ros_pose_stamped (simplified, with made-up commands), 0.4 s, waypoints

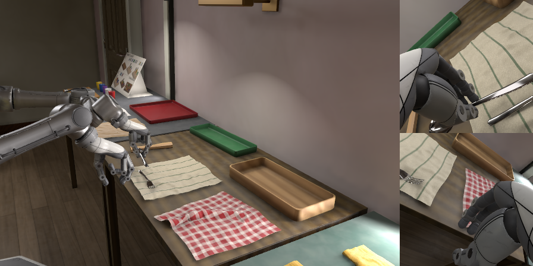R 520 -440 138, 0 0 -100, 100 0 0, 32, tips 15 27 135, 25 75 135, 6 74 135, -11 44 71. L 662 -124 75, 3 1 -100, -99 -12 -3, 2, tips 17 -41 135, 27 -59 136, 7 -60 135, -11 -45 63. Base. Camera 426 -1424 626, 33 88 -34, 94 -35 1
right_pose: {position: {x: 0.5199, y: -0.4399, z: 0.1376}, orientation: {x: -0.707, y: -0.707, z: 0.001, w: 0.001}}
right_gripper: {position: 0.0316}
right_thumb: {thumb_x: 0.0146, thumb_y: 0.0266, thumb_z: 0.1345}
right_index: {index_x: 0.0254, index_y: 0.0746, index_z: 0.1353}
right_middle: {middle_x: 0.0064, middle_y: 0.0742, middle_z: 0.1355}
right_ring: {ring_x: -0.0108, ring_y: 0.0436, ring_z: 0.0713}
left_pose: {position: {x: 0.6616, y: -0.1238, z: 0.0745}, orientation: {x: -0.748, y: 0.664, z: -0.009, w: 0.015}}
left_gripper: {position: 0.0025}
left_thumb: {thumb_x: 0.0169, thumb_y: -0.0410, thumb_z: 0.1350}
left_index: {index_x: 0.0267, index_y: -0.0591, index_z: 0.1358}
left_middle: {middle_x: 0.0071, middle_y: -0.0603, middle_z: 0.1354}
left_ring: {ring_x: -0.0109, ring_y: -0.0446, ring_z: 0.0634}
base: {forward: 0.0000, left: 0.0000, turn_left: 0.000}

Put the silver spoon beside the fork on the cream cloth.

right_pose: {position: {x: 0.5202, y: -0.4396, z: 0.1376}, orientation: {x: -0.707, y: -0.707, z: 0.001, w: 0.001}}
right_thumb: {thumb_x: 0.0142, thumb_y: 0.0268, thumb_z: 0.1345}
right_index: {index_x: 0.0255, index_y: 0.0748, index_z: 0.1359}
right_middle: {middle_x: 0.0064, middle_y: 0.0743, middle_z: 0.1355}
right_ring: {ring_x: -0.0109, ring_y: 0.0436, ring_z: 0.0720}
left_pose: {position: {x: 0.6818, y: -0.1849, z: 0.0524}, orientation: {x: -0.750, y: 0.661, z: -0.014, w: 0.015}}
left_gripper: {position: 0.0000}
left_thumb: {thumb_x: 0.0180, thumb_y: -0.0497, thumb_z: 0.1326}
left_index: {index_x: 0.0251, index_y: -0.0540, index_z: 0.1343}
left_middle: {middle_x: 0.0067, middle_y: -0.0570, middle_z: 0.1336}
left_ring: {ring_x: -0.0109, ring_y: -0.0446, ring_z: 0.0633}
